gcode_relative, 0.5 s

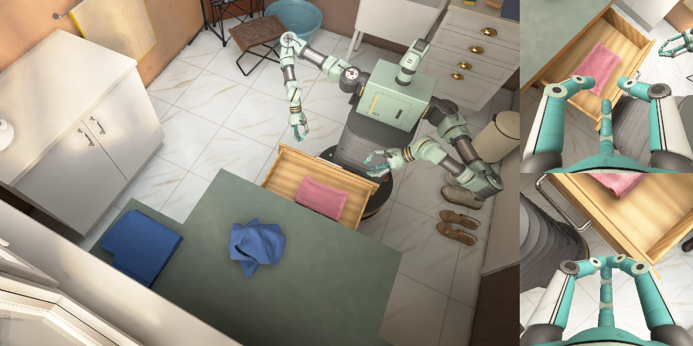R 284 -340 803, 38 41 -83, 35 -89 -28, 0, tips 0 -8 145, 6 3 145, -6 3 145. L 415 28 1002, 27 -64 -72, -41 -75 52, 38, tips 0 27 147, 23 -14 147, -24 -14 147. Base. Camera 1254 -58 2183, -43 -23 -87, -47 88 0

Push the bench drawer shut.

T1 G91 G1 X3.6 Y5.8 Z-58.8 A-0.4 B0.6 C-2.5 S0.0
T1 M100 (thumb) 0.0 -1.9 1.8
T1 M100 (index) 3.9 2.4 3.7
T1 M100 (middle) -2.9 2.2 3.7
T2 G91 G1 X0.0 Y0.0 Z0.0 A0.0 B0.0 C0.0 S38.2
